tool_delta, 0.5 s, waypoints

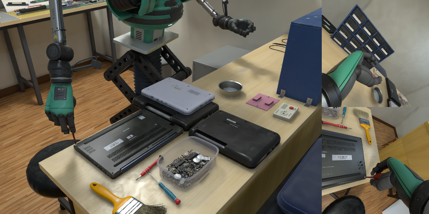R -286 496 723, -9 98 18, 10 19 -98, 10, tips 16 32 124, 24 58 126, 7 56 125, -10 43 56, -22 42 51. L 365 377 1314, -19 2 -98, -98 3 20, 42, tips 15 -18 124, 23 -75 126, 6 -75 125, -10 -40 66, -21 -39 60. Base. Camera 584, -1 51 86, 100 2 0

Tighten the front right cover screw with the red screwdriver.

R501499492495489443491t502517495i498491497m500497499r500500500l500500500 L500500500500500500501t500500500i500500500m500500500r500500500l500500500 B500500500
